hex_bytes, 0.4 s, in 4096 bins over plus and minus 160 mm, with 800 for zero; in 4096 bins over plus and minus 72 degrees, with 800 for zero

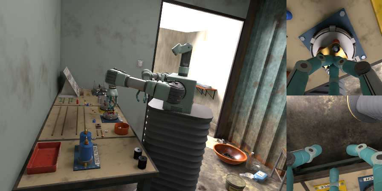R 48 422 1518, -1 100 0, -44 0 -90, 50, tips 0 -33 147, 28 16 147, -28 16 147. L -199 447 1308, 0 100 -1, -32 1 95, 2, tips 0 6 147, 9 -5 147, -9 -5 147. Base. Camera 550, 3 24 97, 99 -13 0

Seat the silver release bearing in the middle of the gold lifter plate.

800800800800800800A608008008008008008008008008007F97D6801800800800FFE8007C97F37D281A7E883C8217E9800800800
